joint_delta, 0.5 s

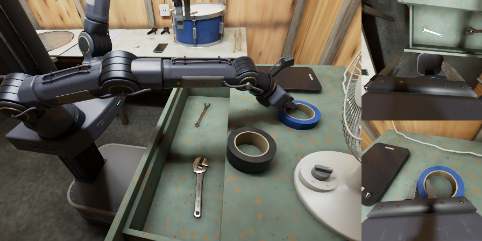R joints -10 81 11 21 -20 32 -14, 846 3 182, 71 33 -62, 42 -91 0, 20. L joints -15 20 0 75 -19 90 16, 476 196 378, 0 0 -100, 0 -100 0, 110. Torso joints 433. Camera 650 -550 581, -22 71 -67, 97 22 -9

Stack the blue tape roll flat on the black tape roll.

R501400481633495470534480 L500499500501500500500500
